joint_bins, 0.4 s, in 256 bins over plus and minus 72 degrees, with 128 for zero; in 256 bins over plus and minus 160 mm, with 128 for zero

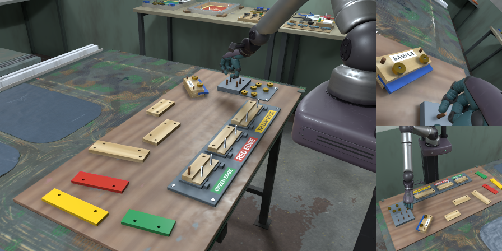R joints 50 63 23 82 -29 1 -3, 611 -319 77, 6 -2 -100, 97 -25 6, 8, tips 18 30 106, 18 64 108, 6 43 74, -10 40 66, -21 39 59. Torso joints 777. Base. Camera -96 808 602, 55 -67 -50, -77 -64 1

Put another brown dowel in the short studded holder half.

135 152 149 85 125 154 108 23 128 128 128 128 128 128 128 128 128 128 128 128 128 128 128 128 128 128 128
